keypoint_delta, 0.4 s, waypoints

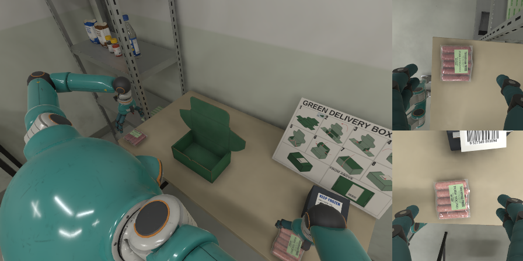R 266 685 217, 13 98 18, 81 0 -59, 121, tips 0 -70 146, 12 68 147, -12 69 146. L -379 668 776, -16 98 13, 64 0 77, 121, tips 0 70 146, 12 -68 147, -12 -68 147. Base. Camera 1573, -5 70 72, 100 7 0

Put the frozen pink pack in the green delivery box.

R493526502509501496492501504t500505500i500495500m500495500 L500500500t500499500i500500500m500500500 B500500500
